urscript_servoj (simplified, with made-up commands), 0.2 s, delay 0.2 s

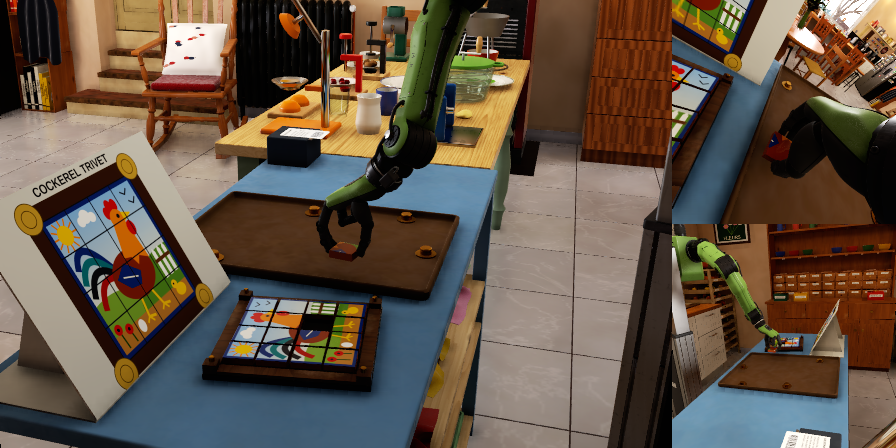R joints -60 64 97 -48 133, 136 -571 67, 1 0 -100, 19 -98 0, 40, tips 14 19 124, 23 74 125, 6 74 125, -10 43 56. Torso joints 865. Base. Camera 1151 153 605, -75 -55 -37, -59 80 1
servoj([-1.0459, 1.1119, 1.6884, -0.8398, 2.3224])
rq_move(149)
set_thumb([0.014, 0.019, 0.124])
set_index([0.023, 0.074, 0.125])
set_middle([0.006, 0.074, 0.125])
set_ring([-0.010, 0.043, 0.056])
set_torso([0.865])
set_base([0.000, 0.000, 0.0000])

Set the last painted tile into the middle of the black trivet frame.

servoj([-1.0498, 1.1135, 1.6893, -0.8391, 2.3271])
rq_move(188)
set_thumb([0.015, 0.030, 0.122])
set_index([0.023, 0.069, 0.125])
set_middle([0.007, 0.068, 0.124])
set_base([0.001, 0.000, 0.2106])
